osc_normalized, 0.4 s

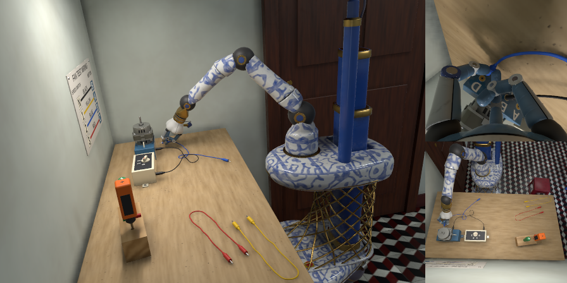R 649 -271 24, 51 -25 -82, 2 96 -28, 12, tips 0 -21 137, -18 -10 95, 1 -1 140. Base. Camera 600 1304 664, -11 -92 -39, -98 16 -10

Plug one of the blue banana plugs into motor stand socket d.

[0.051, 0.001, 0.027, 0.003, 0.037, -0.018, 0.80, 0.000, 0.000, 0.000, 0.000, 0.000, 0.000, 0.000, 0.000, 0.000, 0.000, 0.000, 0.000]
